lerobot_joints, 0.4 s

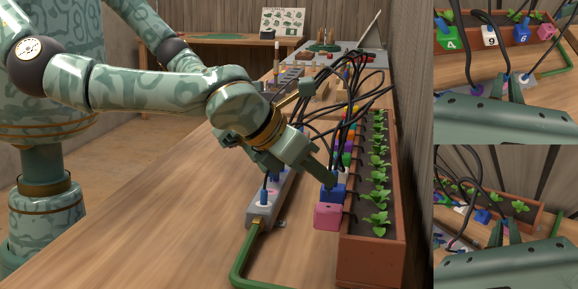R joints 52 25 -38 49 85 -52 -26, 690 -241 153, 63 44 -65, 57 -82 0, 12. L joints 44 6 -67 74 22 -59 62, 562 -49 97, 69 -31 -66, -41 -91 -1, 12. Torso joints 471. Base. Camera 756 -1031 439, -28 92 -29, 96 29 0
{"right_j1.pos": 52.4, "right_j2.pos": 24.6, "right_j3.pos": -37.7, "right_j4.pos": 49.3, "right_j5.pos": 85.2, "right_j6.pos": -52.0, "right_j7.pos": -25.6, "right_grip.pos": 11, "left_j1.pos": 43.7, "left_j2.pos": 6.1, "left_j3.pos": -66.5, "left_j4.pos": 73.7, "left_j5.pos": 22.4, "left_j6.pos": -58.5, "left_j7.pos": 61.5, "left_grip.pos": 11, "t1.pos": 470.6, "forward.pos": 0.0, "left.pos": 0.0, "turn_left.pos": 0.0}

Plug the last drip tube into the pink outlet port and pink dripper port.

{"right_j1.pos": 52.2, "right_j2.pos": 24.0, "right_j3.pos": -37.4, "right_j4.pos": 47.9, "right_j5.pos": 85.4, "right_j6.pos": -51.1, "right_j7.pos": -27.1, "right_grip.pos": 0, "left_j1.pos": 43.1, "left_j2.pos": 5.9, "left_j3.pos": -66.8, "left_j4.pos": 72.5, "left_j5.pos": 20.6, "left_j6.pos": -56.7, "left_j7.pos": 61.7, "left_grip.pos": 0, "t1.pos": 470.7, "forward.pos": 0.0, "left.pos": 0.2, "turn_left.pos": 0.0}
